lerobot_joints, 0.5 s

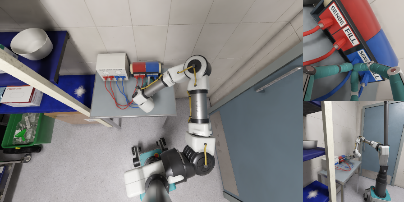R joints 122 19 -132 120 -140 86 13, 649 -148 68, 84 -29 -47, -7 -90 44, 3, tips 0 -8 199, 5 3 198, -6 6 199. Torso joints 248. Base. Camera 148 -21 945, 34 -10 -93, -28 -96 0
{"j1.pos": 122.5, "j2.pos": 18.7, "j3.pos": -131.9, "j4.pos": 119.9, "j5.pos": -140.3, "j6.pos": 85.9, "j7.pos": 13.2, "grip.pos": 1, "thumb_x.pos": 0.0, "thumb_y.pos": -8.4, "thumb_z.pos": 199.0, "index_x.pos": 4.8, "index_y.pos": 3.0, "index_z.pos": 198.2, "middle_x.pos": -6.5, "middle_y.pos": 6.2, "middle_z.pos": 199.3, "t1.pos": 247.6, "forward.pos": 0.0, "left.pos": 0.0, "turn_left.pos": 0.0}

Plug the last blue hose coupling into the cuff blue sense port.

{"j1.pos": 122.4, "j2.pos": 18.7, "j3.pos": -131.9, "j4.pos": 120.0, "j5.pos": -140.2, "j6.pos": 85.8, "j7.pos": 13.1, "grip.pos": 10, "thumb_x.pos": 0.0, "thumb_y.pos": -14.4, "thumb_z.pos": 199.0, "index_x.pos": 13.3, "index_y.pos": 8.1, "index_z.pos": 199.9, "middle_x.pos": -14.9, "middle_y.pos": 7.7, "middle_z.pos": 199.8, "t1.pos": 247.5, "forward.pos": -0.1, "left.pos": 0.0, "turn_left.pos": 0.0}
